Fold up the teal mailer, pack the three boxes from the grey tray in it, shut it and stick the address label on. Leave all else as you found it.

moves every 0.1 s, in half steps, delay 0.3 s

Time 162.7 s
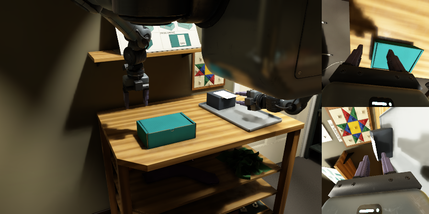C521 R595604540454518587509598484036e650527450 L471590485495599513593500537070e456484414

R481508537
R481508537500502500500
R483508535
R484508529
R492504515
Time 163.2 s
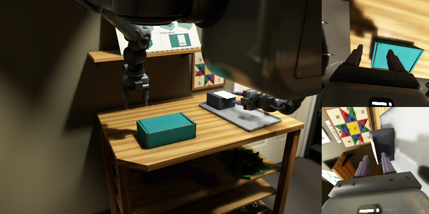C521 R591605547455517587508599485036e643531451 L471590485495599513593500537070e456484414

R499500504
R502500502
hold
hold
R500500498500500500464
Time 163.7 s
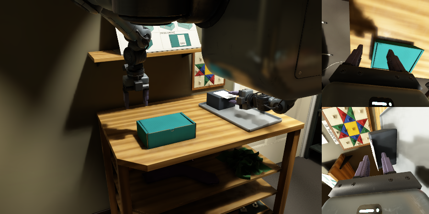C521 R589606551455517588508598485036e639534451 L471590485495599513593500537070e456484414

hold
hold
hold
hold
hold
hold
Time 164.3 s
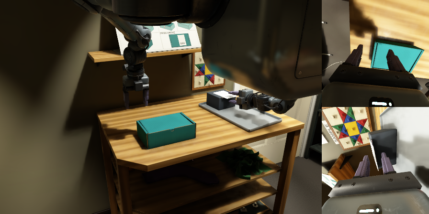C521 R589606551455517588508598485033e639533451 L471590485495599513593500537070e456484414

hold
R500506500
R501492496
R503476492
R508468485e536458509
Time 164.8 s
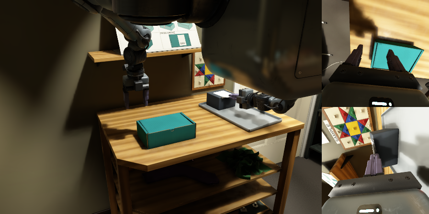C521 R589605551455516588507599486000e639533451 L471590485495599513593500537070e456484414

R513466480
R514466472
R509470460
R478480446
R445488437502502500500
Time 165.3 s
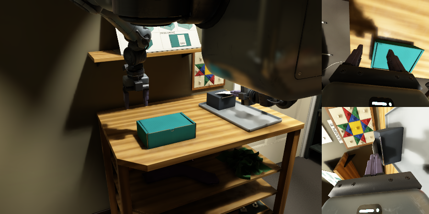C521 R591598547455517588508598485000e649524452 L471590485495599513593500537070e456484414

R420496430e483508506
R409500428500502502500e469518508
R407500430502504502500e461528508
R407502430e452536507
R407502428500502500500e448540503
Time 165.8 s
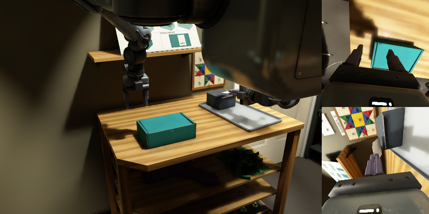C521 R581594532456517588508599485000e651522452 L471590485495599513593500537070e456484414

R409500430500504502500e439542500
R409502428502504502500e436552493
R407502428e440566476
R409502428502504500500e448578457
R409500428e447584441
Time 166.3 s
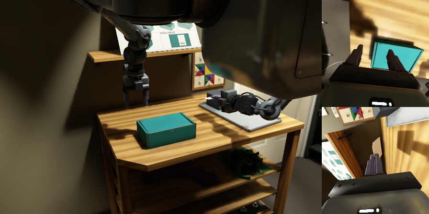C521 R553594511459516590506599485000e634534452 L471590485495599513593500537070e456484414

R409502428500504502500e443586427
R411502430502504502500e438582416
R411500430e431572413
R416500433502502500500e429558411
R434500447e440544419
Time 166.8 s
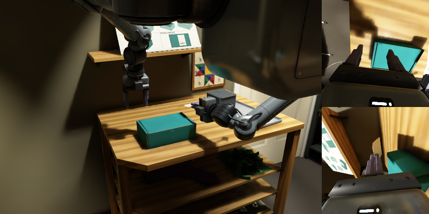C521 R528595491462515591505599486000e619557435 L471590485495599513593500537070e456484414

R452500462500502500500e457530435
R475500481e475516465
hold
hold
R502500500
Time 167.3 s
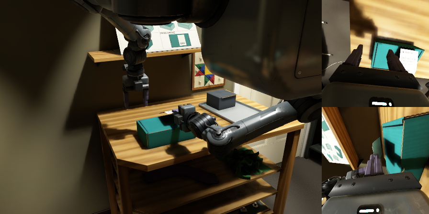C521 R509595476464514592505599487000e605567416 L471590484495599513593500537070e456484414

hold
hold
R496512503e496504486 L528506510500500500460
R492524503e494508475 L558510522
R498526498498498500500e497508478 L579514531
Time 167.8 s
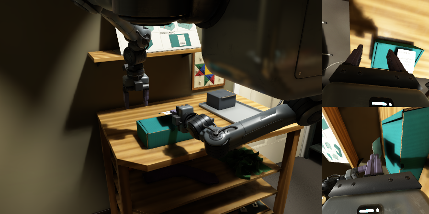C521 R509595476464514592505599487000e605567417 L471590485495599513593500537070e456484414

R501524496496498501500e501504490 L586516536
R503522495494500497500 L590518538
R503522492489500495500 L584522535
R501520492487500496500 L558534522e568552511
R501520496487500494500 L532546512
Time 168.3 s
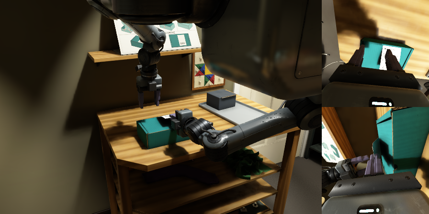C521 R509600476463516592505599485000e604569412 L489593492495599513593500537046e475491421

R500512498 L511550505
L503544504502500500500e522544495
L500534500
L498524500
L500512502
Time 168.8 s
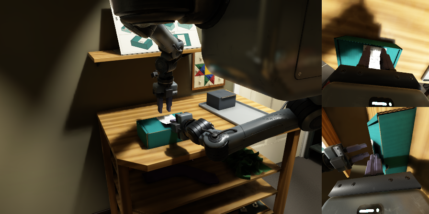C521 R509605475464525590509597477000e605569412 L500603496495599512593500537030e487502422

hold
hold
L500498500
L501490496
L511490474
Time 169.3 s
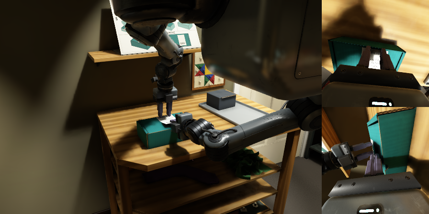C521 R509605475464525590510597477000e605569412 L500607497495599513593500537030e490507422

L516498457
L512510468
L505518489
L502514498
hold
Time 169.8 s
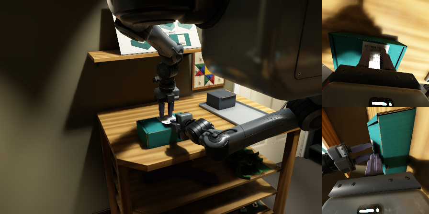C521 R509605475464525590509597477000e605569412 L503607491495599513593500537030e480503421

hold
R502498500500500500513
hold
hold
R502498500500500502500
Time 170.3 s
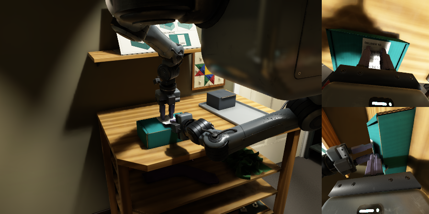C521 R509605475464526590510597476000e605569412 L503607490495599513593500537030e480503421

hold
R500502498
R500502498
R501496496
R503492490
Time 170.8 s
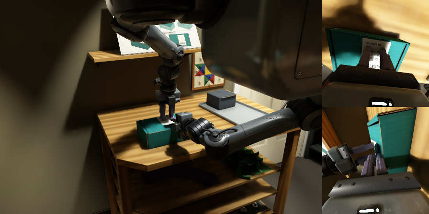C521 R509605475464525590509597476013e606569412 L503608490495599513593500537030e481504421

R511492476
R521494463
R539490462
R557484472e557506474
R576480491e578504463 L500498500
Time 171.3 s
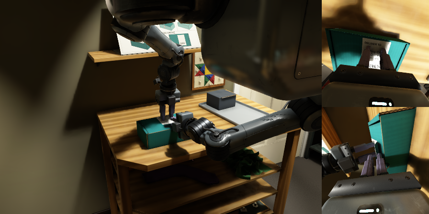C521 R510603472464526590509597476013e607570411 L503608490495599513593500537030e481504421

R588476506e588494480 L503490495
R591470514 L511490476
R587470514 L516498457
R586474510 L511512466
R585476512 L504518487
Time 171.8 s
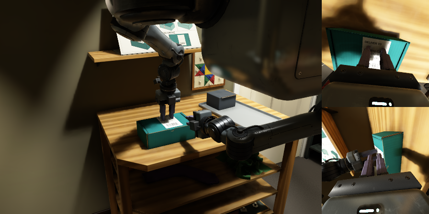C521 R530598468464526590509597476013e630569405 L504606489495599513593500537030e478502421

R572478512 L502512500
R554482509e548470513
R529492504 L500498500
L501490496
L509490475
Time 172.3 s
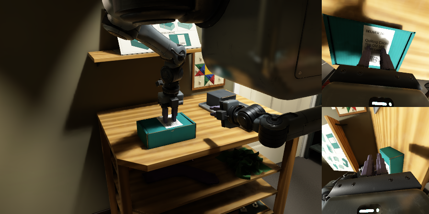C521 R551591471464526590509597476013e650560409 L505608483495599513593500537030e475502420

L516498457
L516512468
L505518489
L500514500
L500508500
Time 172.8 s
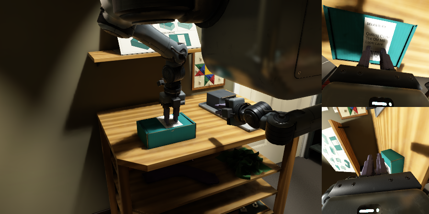C521 R554590471464526590509597476013e651559409 L508607478495599513593500537030e471501419

L500498500
L497488506
L485482540
L470484575
L465494586
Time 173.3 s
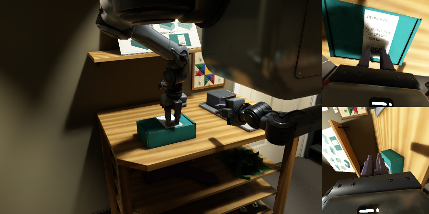C521 R554590471464526590509597476013e651559409 L508607477495599513593500537030e471501419

L469506579e587520514
L481514551
L495516523
L498516502
hold
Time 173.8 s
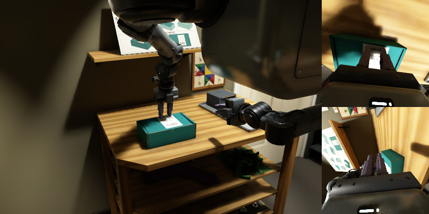C521 R554590471464526590509597476013e651559409 L501606495495599513593500537030e485504422

hold
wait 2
R502500500
R504500499
hold
hold
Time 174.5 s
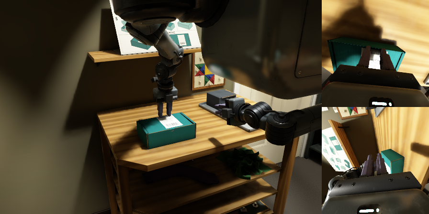C521 R554590471464526590509597476013e651559409 L500607497495599513593500537030e490506422

R500500498500500500540 L500482498500500500540
R500500498500500500540 L495454497
R498498500500500500540 L480428489
R500500502500500500540 L462424473
R500500500500500500540 L437440454
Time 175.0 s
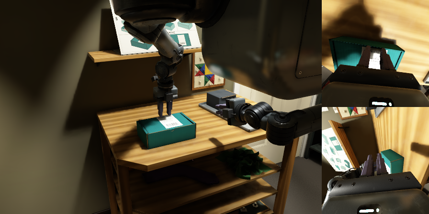C521 R554590471464526590509597476013e651559409 L500603496495599513593500537030e486502422

R500500500500500500530 L416460437
L405468428
L405470428
L412472432
L418476437
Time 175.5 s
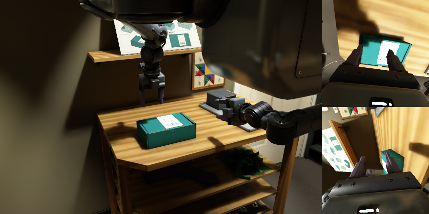C521 R554590471464526590509597476053e651559409 L484589485495599513593500537070e463489417

L433480451
L453486466
L477494481
hold
L500500500
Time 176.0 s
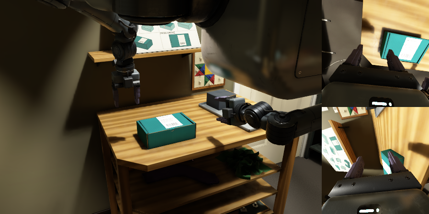C521 R554590471464526590509597476070e651559409 L462581468495599513593500537070e436481399

hold
hold
hold
hold
hold
